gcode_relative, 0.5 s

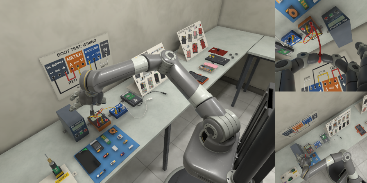R 686 161 1093, 50 -21 -84, 70 66 26, 3, tips 0 -17 159, 30 95 176, 0 9 162, -30 95 176. Base. Camera 84 592 1721, 43 -64 -63, -85 -52 -6

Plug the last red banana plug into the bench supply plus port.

G91 G1 X-5.9 Y44.8 Z-70.4 A-7.0 B10.7 C16.4 S0.0
